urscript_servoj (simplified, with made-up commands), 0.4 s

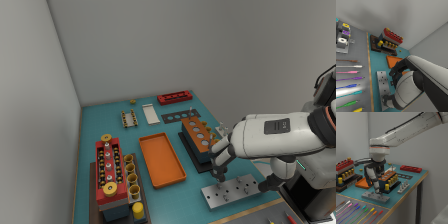R joints -43 4 113 -65 77 71, 500 223 86, -5 -12 -99, 85 -52 2, 70, tips 21 21 177, 34 112 178, 9 112 178, -14 57 94, -30 55 84. Torso joints 415. Base. Camera 713 451 462, -13 -80 -59, -99 15 1
servoj([-0.7486, 0.0775, 1.9802, -1.1333, 1.3360, 1.2345])
rq_move(124)
set_thumb([0.021, 0.021, 0.177])
set_index([0.034, 0.112, 0.178])
set_middle([0.009, 0.112, 0.178])
set_ring([-0.014, 0.057, 0.094])
set_little([-0.030, 0.055, 0.084])
set_torso([0.415])
set_base([0.000, 0.000, 0.0000])

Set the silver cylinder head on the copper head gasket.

servoj([-0.7668, 0.1853, 1.8623, -1.1343, 1.5476, 1.4138])
rq_move(152)
set_thumb([0.022, 0.029, 0.176])
set_index([0.034, 0.107, 0.178])
set_middle([0.009, 0.107, 0.178])
set_ring([-0.014, 0.058, 0.092])
set_little([-0.030, 0.056, 0.083])
